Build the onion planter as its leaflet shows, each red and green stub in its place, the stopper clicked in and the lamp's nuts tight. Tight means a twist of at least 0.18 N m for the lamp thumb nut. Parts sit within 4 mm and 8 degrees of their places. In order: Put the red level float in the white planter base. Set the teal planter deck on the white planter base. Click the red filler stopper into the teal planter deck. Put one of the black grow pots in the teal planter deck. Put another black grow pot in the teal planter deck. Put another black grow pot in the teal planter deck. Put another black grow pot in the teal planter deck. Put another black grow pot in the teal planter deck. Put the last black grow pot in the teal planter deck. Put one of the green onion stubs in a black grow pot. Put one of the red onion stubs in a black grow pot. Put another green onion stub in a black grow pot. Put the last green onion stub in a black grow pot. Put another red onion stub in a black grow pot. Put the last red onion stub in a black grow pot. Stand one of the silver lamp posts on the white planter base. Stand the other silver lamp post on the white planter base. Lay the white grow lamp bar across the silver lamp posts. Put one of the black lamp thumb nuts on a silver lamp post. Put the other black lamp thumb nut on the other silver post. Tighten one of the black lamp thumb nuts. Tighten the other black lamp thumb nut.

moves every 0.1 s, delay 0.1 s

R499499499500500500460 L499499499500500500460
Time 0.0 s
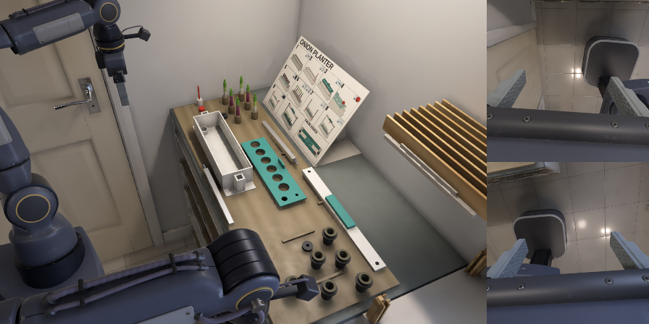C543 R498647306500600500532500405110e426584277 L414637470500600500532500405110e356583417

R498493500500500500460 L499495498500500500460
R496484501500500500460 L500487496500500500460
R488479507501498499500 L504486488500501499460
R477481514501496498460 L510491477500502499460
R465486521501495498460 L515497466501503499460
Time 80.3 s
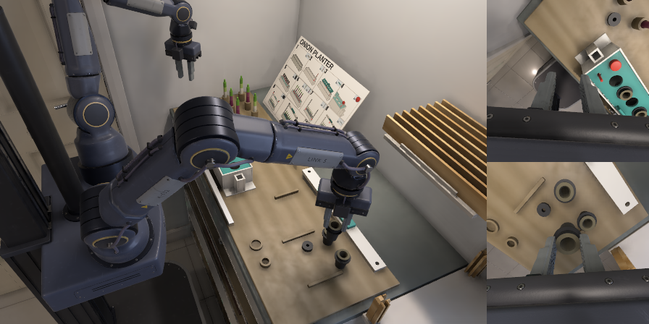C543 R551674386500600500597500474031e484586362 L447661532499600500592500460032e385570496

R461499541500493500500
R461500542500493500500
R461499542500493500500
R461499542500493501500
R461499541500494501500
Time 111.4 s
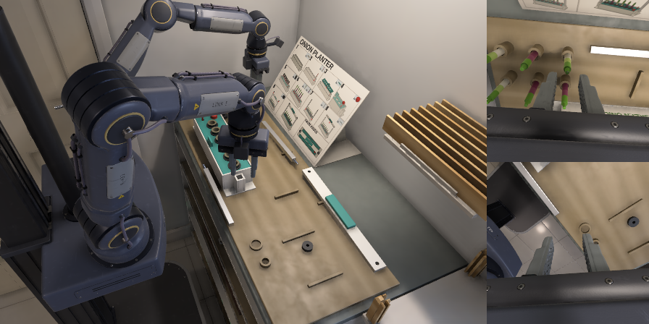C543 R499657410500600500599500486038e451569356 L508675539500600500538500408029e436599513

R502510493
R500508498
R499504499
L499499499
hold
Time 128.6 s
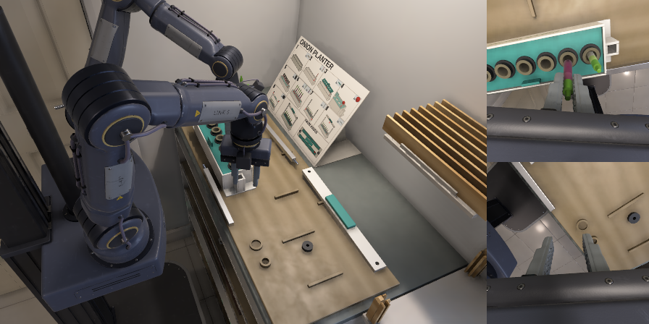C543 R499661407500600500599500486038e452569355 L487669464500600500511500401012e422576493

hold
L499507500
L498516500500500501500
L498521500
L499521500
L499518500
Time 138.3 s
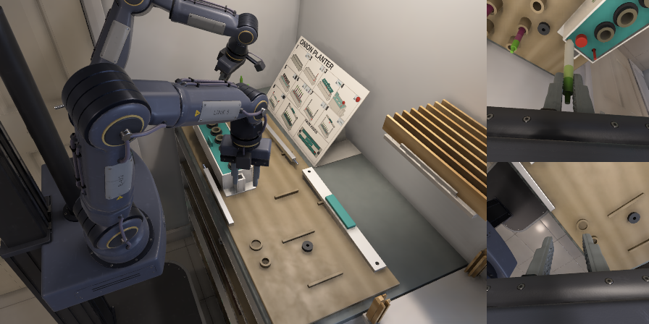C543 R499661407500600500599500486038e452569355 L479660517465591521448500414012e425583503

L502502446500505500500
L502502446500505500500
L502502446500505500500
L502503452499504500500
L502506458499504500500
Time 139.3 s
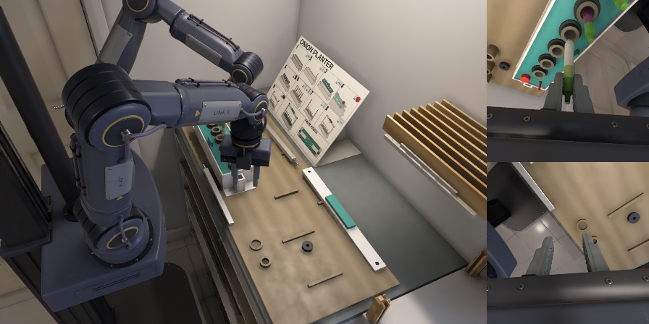C543 R500661407500600500599500486038e452569355 L481667476468591525438500421012e434582491

hold
hold
L498508500
L498516501
L498522501
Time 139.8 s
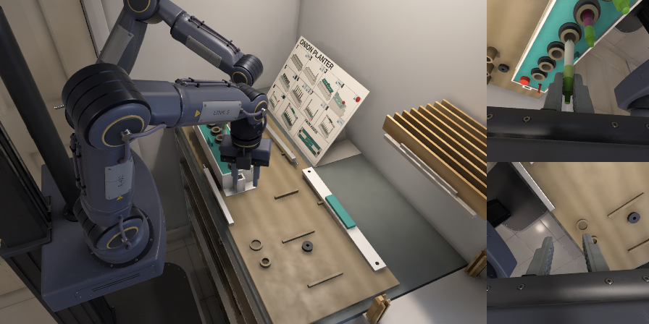C543 R499661407500600500599500486038e452569355 L481669476468591525438500421012e435583492

L499521500
L499519500
L499515500
L498511500
L499508500
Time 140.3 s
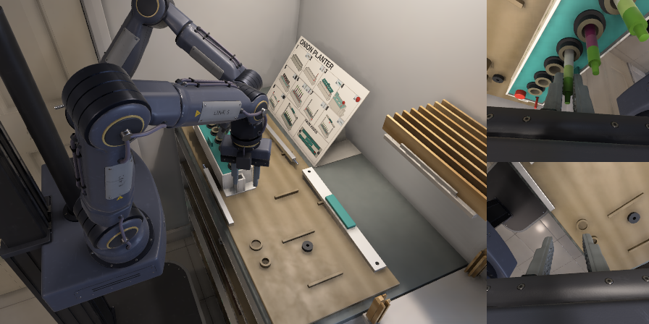C543 R500661407500600500599500486038e452569355 L481680476468591525438500421012e439586492

L499504500
hold
hold
L499499500499500500511
hold
hold
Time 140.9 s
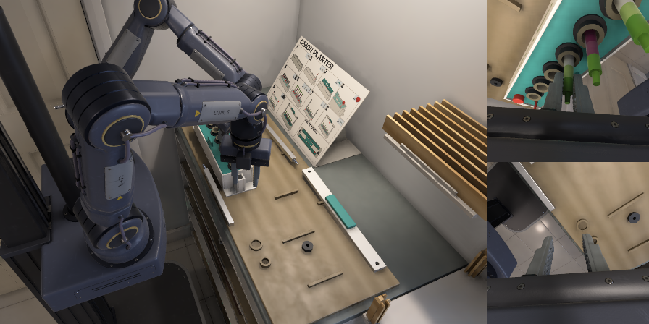C543 R499661407500600500599500486038e452569355 L480682476468591525438499421012e440587492

hold
hold
hold
L499498500
L499490500
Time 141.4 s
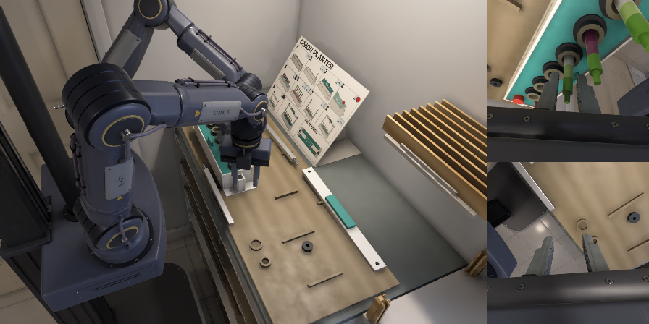C543 R500661407500600500599500486038e452569355 L481682476468591524438499421023e440587492

L499479500
L499470500
L499466501
L500469506
L501476515501501500500e490496506
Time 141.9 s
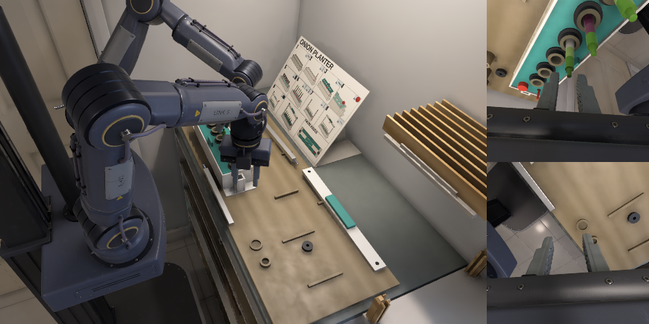C543 R499661407500600500599500486038e452569355 L481671476468591524438499421023e435583492

L503487530501503500500
L504496544500504500505
L505501551500504500500
L506502555500504500500
L506502556500504500500
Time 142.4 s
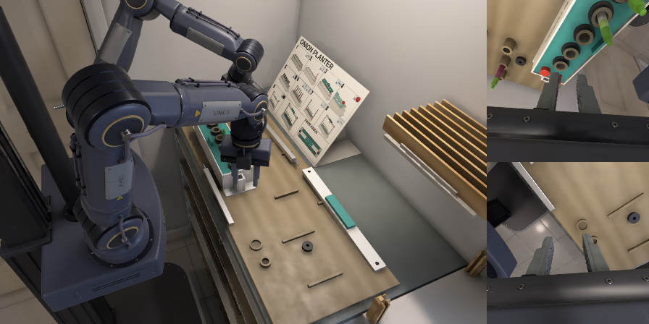C543 R500661407500600500599500486038e452569355 L483665493469591526434499424023e431583497

L506502556501504500500
L506501555501504499500
L506501554500504499500
L506502555500504500500
L506502555501504500500
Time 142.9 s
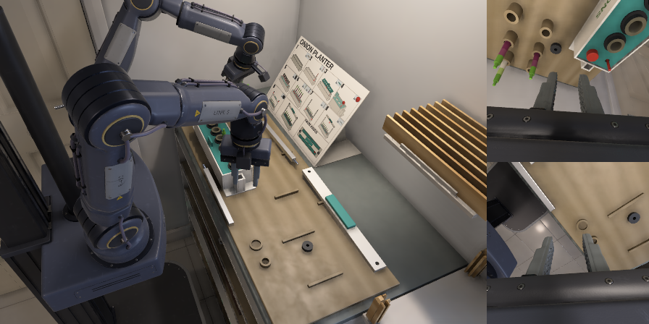C543 R499661407500600500599500486038e452569355 L487666523471592528429499429028e430587506

L507501555501505500500
L507501556501505499500
L506502555501504499500
L506502554501504499500
L506503549500504500500
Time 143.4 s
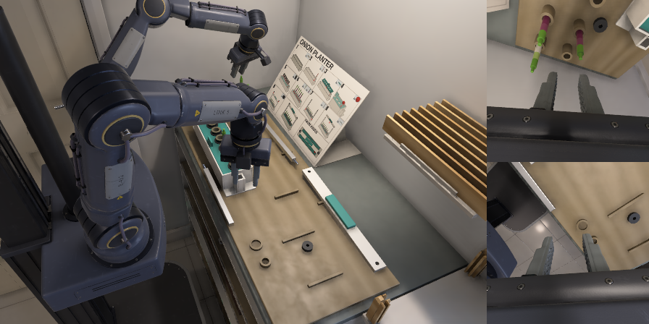C543 R499661407500600500599500486038e452569355 L491667552473591531424500435028e433596513

L505505544500503500500
L503510529501502500500
L502513515
L501512504501501499500e501509506
L500508500
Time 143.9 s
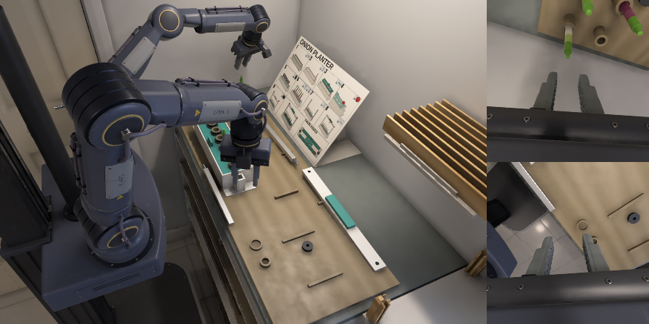C543 R499661408500600500599500486038e452569355 L494671571474591532421499439028e439607518

L499504499
hold
L499500499
hold
L499500499
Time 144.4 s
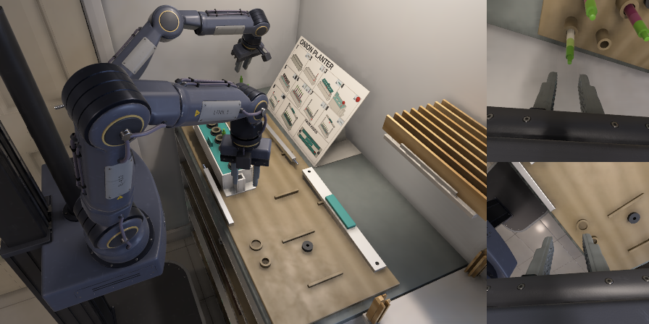C543 R499661407500600500599500486038e452569355 L494674571475591532421500439028e438608519

L498506500
L497513501
L497519501
L498521500
L498521499
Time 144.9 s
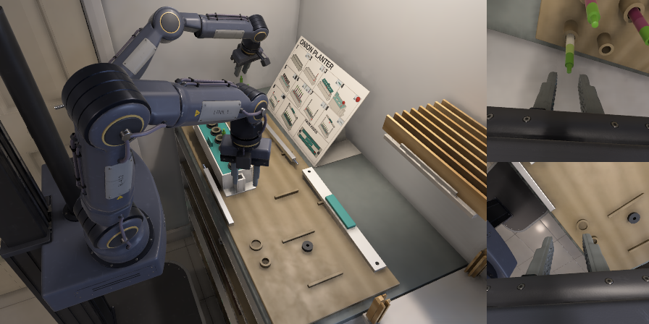C543 R499661407500600500599500486038e452569355 L494680572475591532421500439028e438610520

L499519499
L499515499
L499511499
L499507499
L499505499
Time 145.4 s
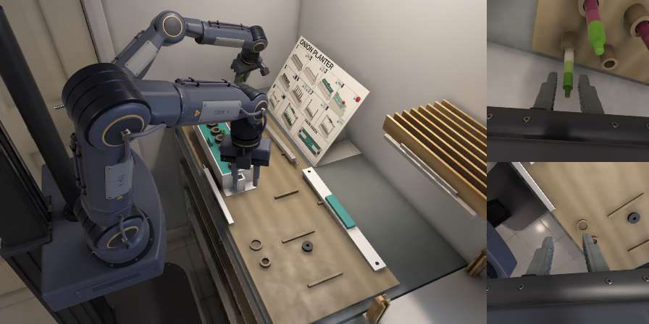C543 R499661407500600500599500486038e452569355 L493689572475591532421500439028e439613522

L499503499
hold
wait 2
L499499500500500500497
hold
hold
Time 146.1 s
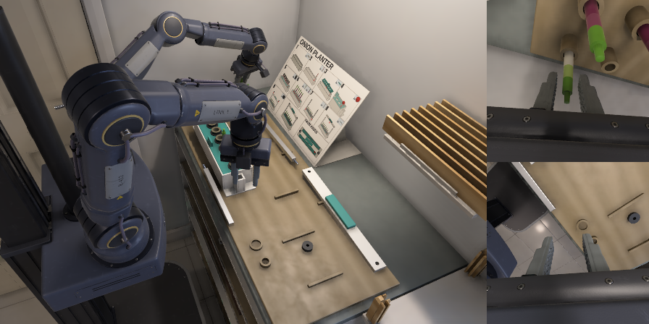C543 R499661407500600500599500486038e452569355 L493690572475591532421500439028e439613522

hold
L500499499500500500497
L500499499500500500497
L499499499500500500497
L499499499500500500497
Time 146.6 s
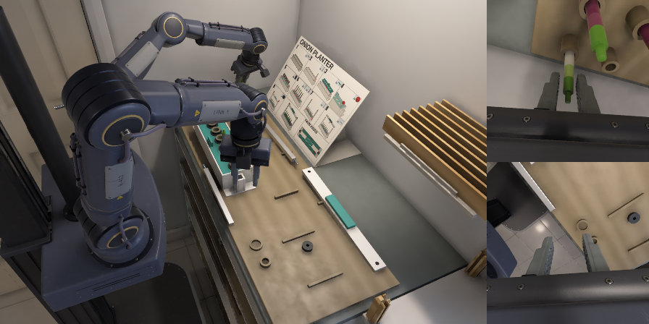C543 R499661407500600500599500486038e452569355 L493690572475591532421500439022e440614522

L499499499500500500497
L499499499500500500497
L499499499500500500497
L499499499500500500497
L499499499500500499497
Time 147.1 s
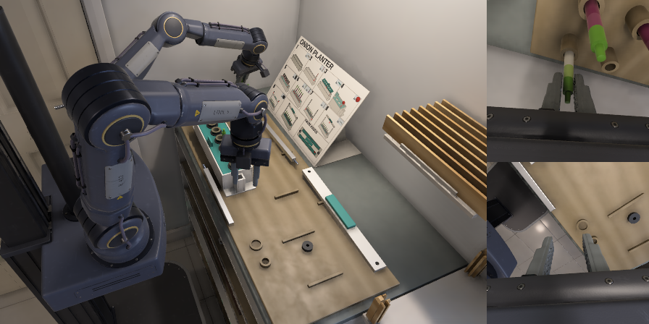C543 R499661407500600500599500486038e452569355 L493690572475591532421500439015e440614522

L499499499500500499497
hold
L499499499500500500497
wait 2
L499490499
L500479499
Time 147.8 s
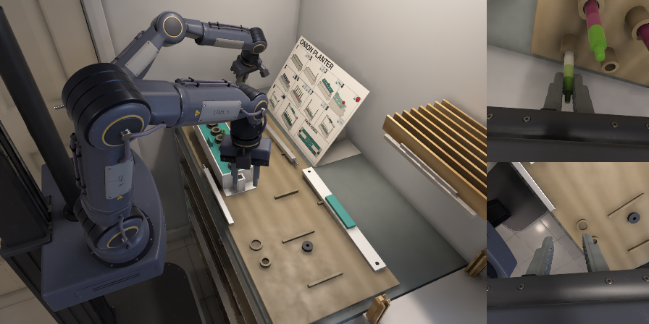C543 R499661407500600500599500486038e452569355 L493690572476592532421500439012e439613522

L500470499
L499465498
L498458495
L497451489
L495455477
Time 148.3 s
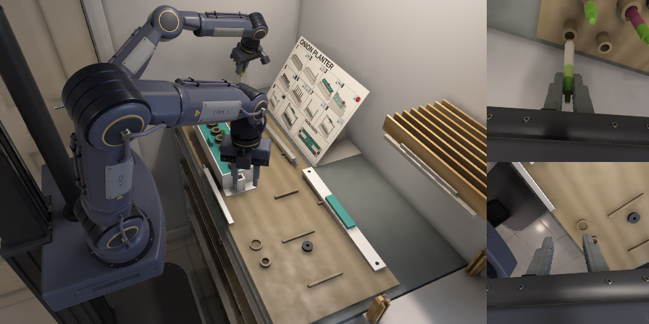C543 R499661408500600500599500486038e452569355 L493675571476592532421500439012e437607519

L494462465
L491474455
L490486450e483475488
L489494445
L489498445
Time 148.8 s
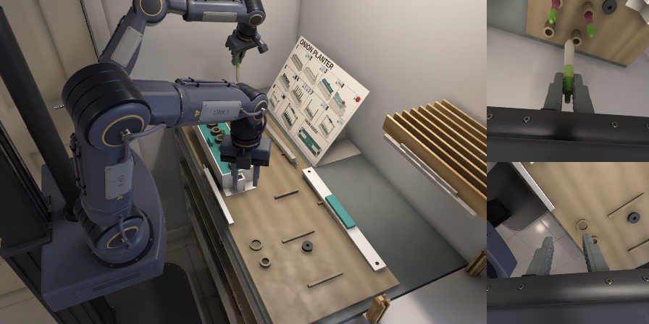C543 R499661407500600500599500486038e452569355 L490658553476592532421501439012e429592512

L489500444
L490500445
L490500446
L490499446
L489500446
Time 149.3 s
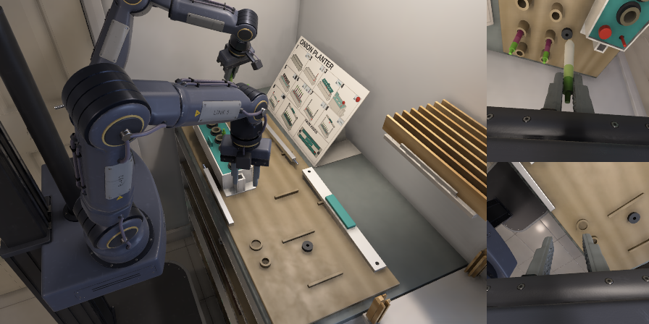C543 R499661407500600500599500486038e452569355 L484658525476591533421501439012e423583505

L489500445500501501500
L490500446
L490501447
L491508454499500500500
L493515466
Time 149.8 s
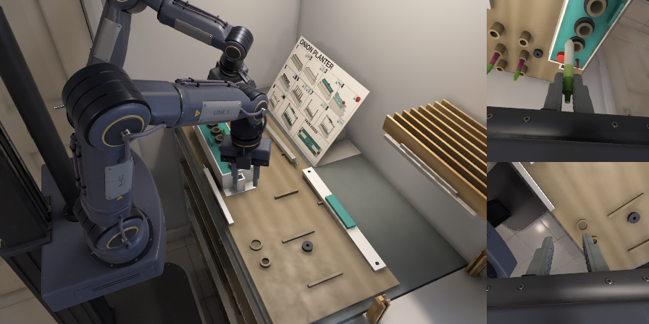C543 R499661407500600500599500486038e452569355 L479658497476591533420500440012e422578498

L495519479
L497518490
L498514497e507506504
L499509499
L499504501
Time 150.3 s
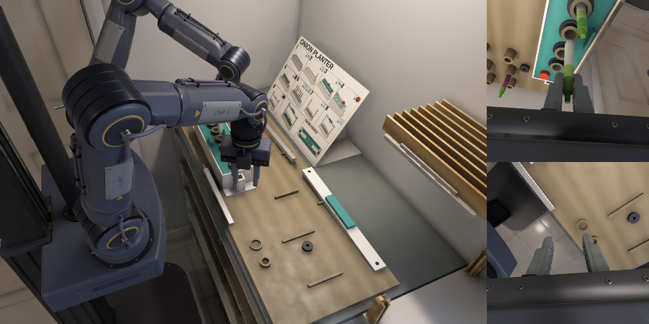C543 R500661407500600500599500486038e452569355 L477667487475591533420500440012e426580496

L499501500
hold
hold
L499508500
L499516500
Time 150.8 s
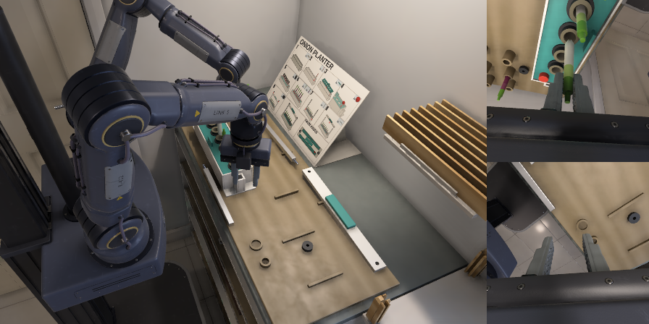C543 R499661407500600500599500486038e452569355 L477668487476591532420500440012e427580496

L498521501
L499521500
L499519500
L499516500
L498512500
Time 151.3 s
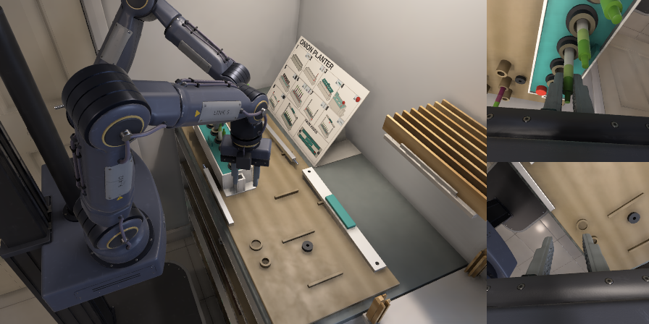C543 R500661407500600500599500486038e452569355 L477679487475591532420500440012e431583497

L499508500
L499504500
hold
hold
L499500500500500500511
hold
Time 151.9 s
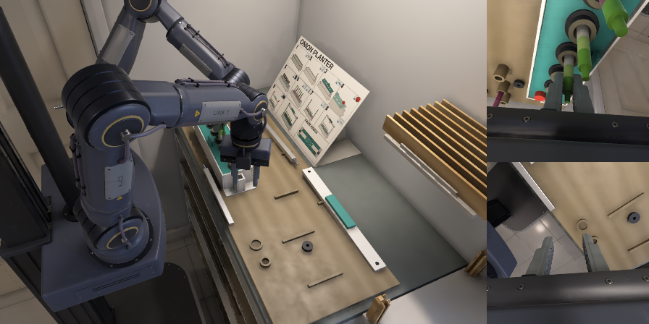C543 R499661407500600500599500486038e452569355 L477682487476591532420500440012e433584497

hold
L499500500
L499494500
L499484499
L499474499
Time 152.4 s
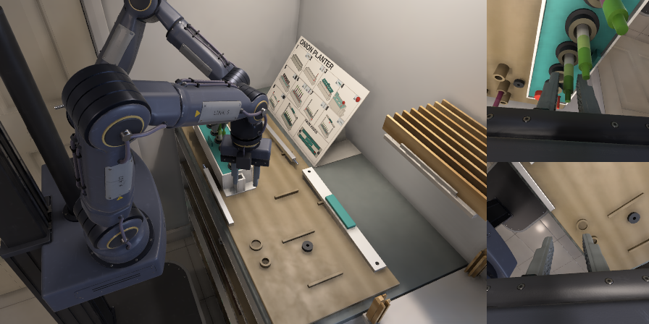C543 R500661407500600500599500486038e452569355 L477681487475591532420500440023e433584497

L499467499
L499466503500499499500
L500471509499496498500
L501482521498492496500
L503494533497488495500
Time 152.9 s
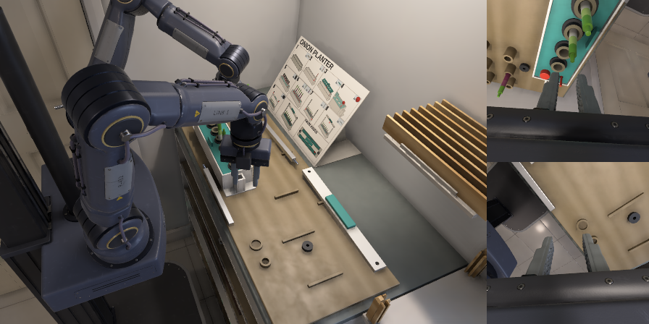C543 R499661407500600500599500486038e452569355 L477666489476592531422501437023e425579497

L504501542496485493505
L505503545495483492500
L504503545495483492500
L505503545496483492500
L505503545496483492500
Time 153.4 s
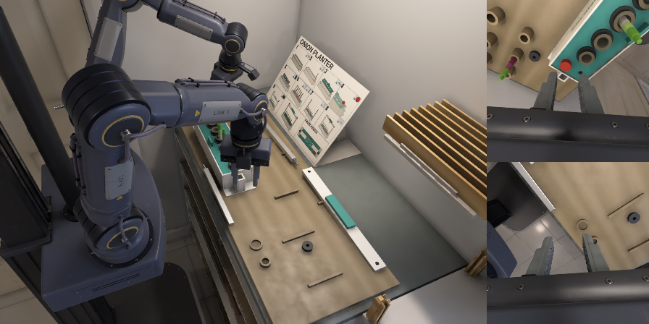C543 R499661407500600500599500486038e452569355 L480666511481597517443503418028e419580504

L505502545496483491500
L505502546496483491500
L505502544496484492500
L505504544496484492500
L505505543496484492500
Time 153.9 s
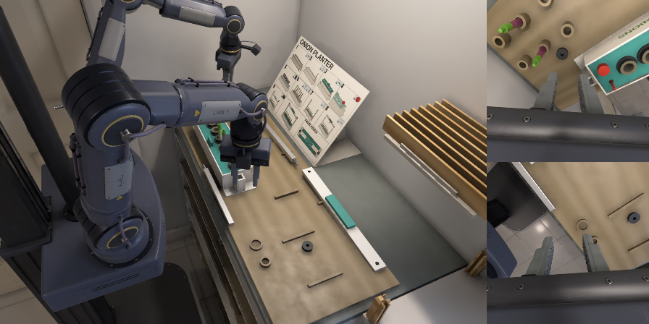C543 R499661407500600500599500486038e452569355 L484668535492600505471502404028e416584511

L504508534497487494500
L502513520499493496500e503512513
L501514509500497498500
L500511503
L500506500
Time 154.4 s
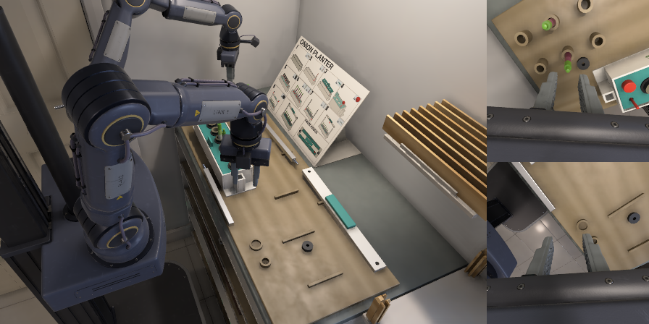C543 R499661407500600500599500486038e452569355 L486674548500600500487500401028e417590518

hold
L499500499
hold
hold
L499506499500499500500
L498514498
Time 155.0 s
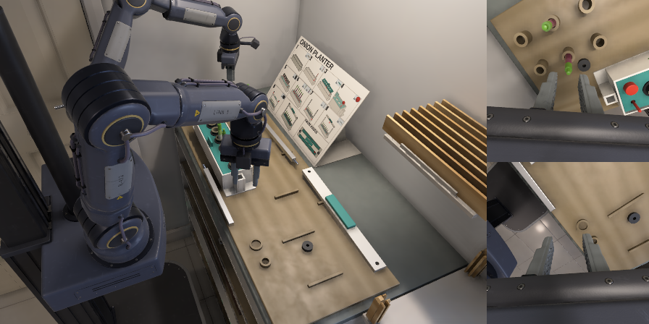C543 R499661407500600500599500486038e452569355 L486675548500600500487500401028e418590518

L498520498499499500500
L499522499
L499521499
L499519499
L499515499
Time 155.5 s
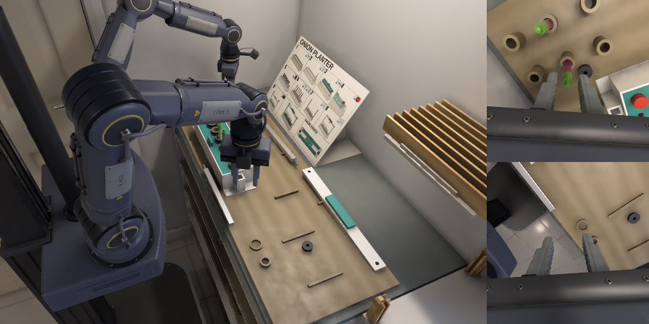C543 R499661408500600500599500486038e452569355 L485686547500600499488499401028e420593520

L499511499
L499507499
L499505500
hold
hold
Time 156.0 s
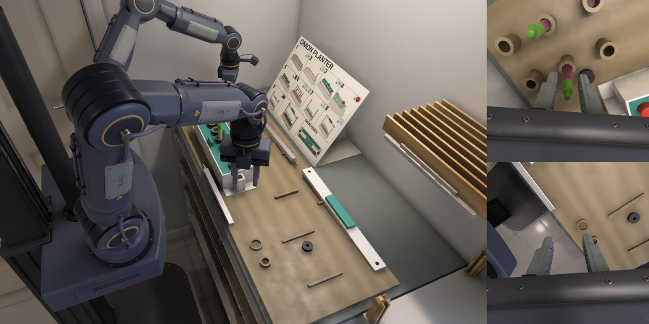C543 R499661407500600500599500486038e452569355 L485691547500600499488499401028e421595521

L499499499
hold
L499499499500500499497
hold
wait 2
L499500499500500500497
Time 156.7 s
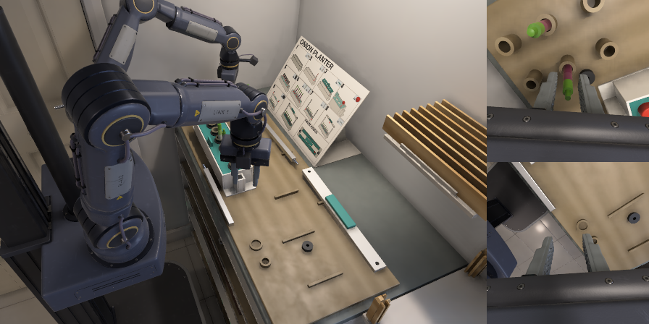C543 R499661407500600500599500486038e452569355 L485691548501600499488499401025e421595522

hold
L499499499500500500497
hold
L500499499501500500497
hold
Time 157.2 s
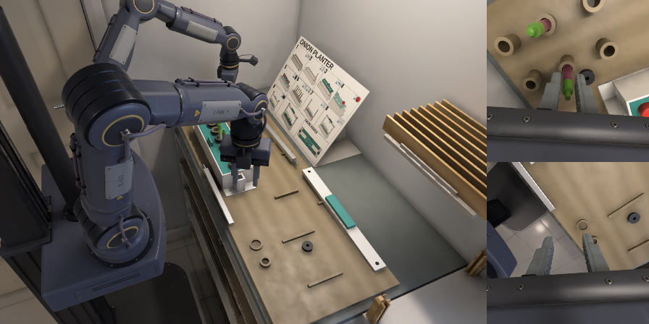C543 R499661407500600500599500486038e452569355 L485691547501600499488499401019e421595522

L499499499500500500497
hold
L499499500500500500497
hold
L500499499500500500497
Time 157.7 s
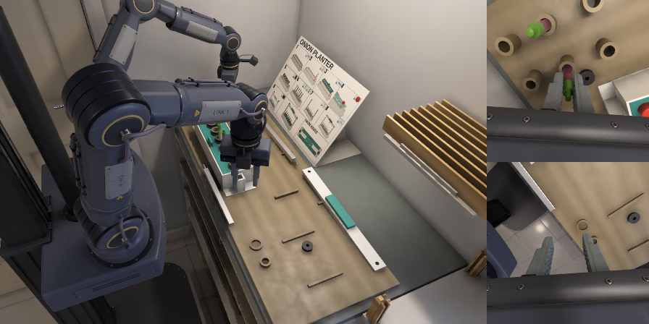C543 R499661407500600500599500486038e452569355 L485691548500600500488500401012e421595521

hold
L499499499
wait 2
L499490499
L499479499
L500470499
L499467496
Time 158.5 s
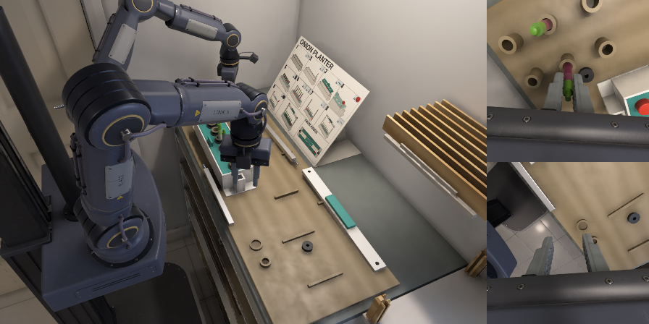C543 R499661408500600500599500486038e452569355 L485687547500600500488500401012e420594521

L497467486
L494472474
L492479460
L490486450500501500500
L489489446
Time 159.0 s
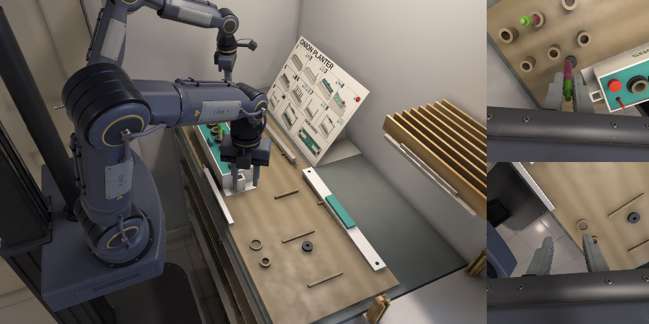C543 R499661407500600500599500486038e452569355 L483673538501600500488500401012e414585514

L488489445500501500500
L488489447
L488489446
L489490450499501501500
L491492455
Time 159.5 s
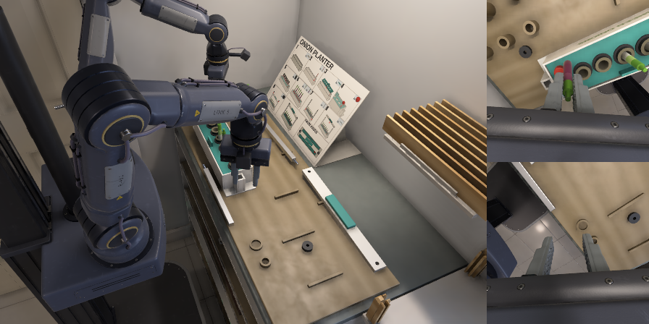C543 R499661407500600500599500486038e452569355 L477667510501600500487500401012e405576504

L493500468
L495507480
L497510491
L499508497
L499504499
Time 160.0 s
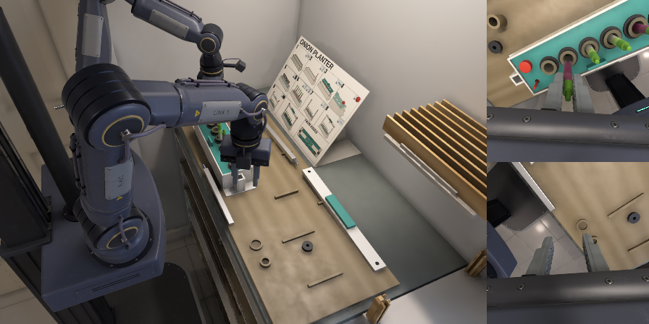C543 R499661407500600500599500486038e452569355 L474668495500600500486500401012e404574501

hold
hold
hold
L500507500
L500516500501500500500
L499521500
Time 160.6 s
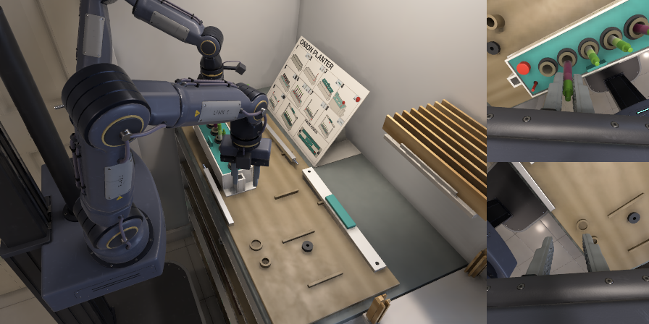C543 R499661407500600500599500486038e452569355 L474670495500600499486499401012e405574501

L499520500e509506507
L498518500
L499515499
L499511499
L499507499
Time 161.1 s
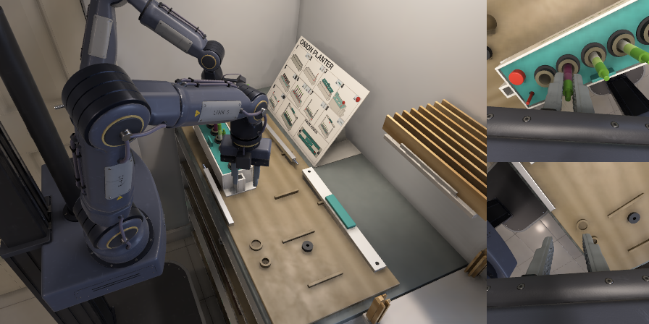C543 R499661407500600500599500486038e452569355 L474681495500600500486500401012e411577504

L499503500
L499501500
hold
hold
L499500500500500500511
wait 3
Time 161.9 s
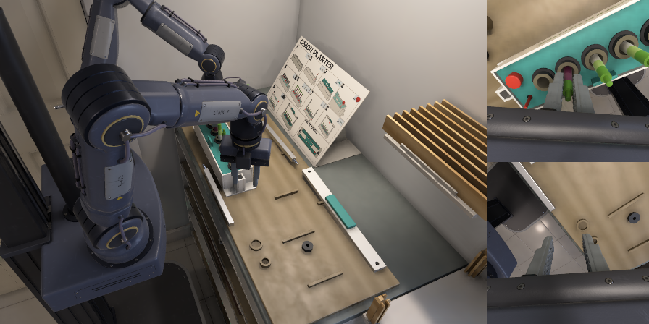C543 R499661407500600500599500486038e452569355 L474683495500600500486500401012e412578504

hold
L499499499
L499494499
L499485499
L500475500
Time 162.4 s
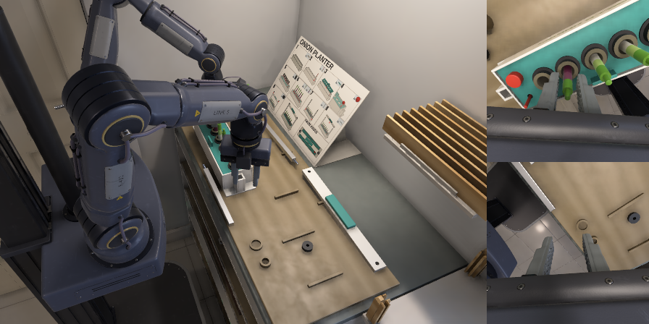C543 R499661407500600500599500486038e452569355 L474681495500600500486500401023e411578504

L500469499
L500468502
L502471506
L506479516
L512491528
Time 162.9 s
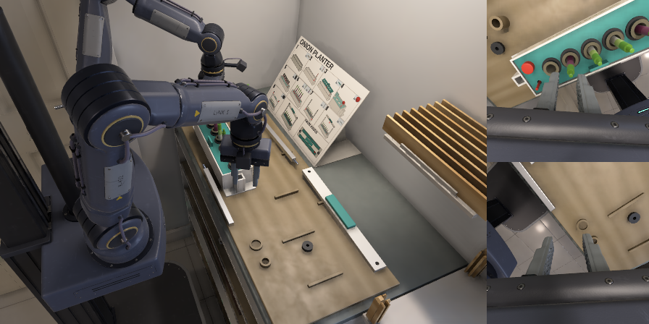C543 R499661407500600500599500486038e452569355 L475667497500600500486500401023e405574502

L516499538500500500505
L519502544
L520503547
L521503548
L521503548
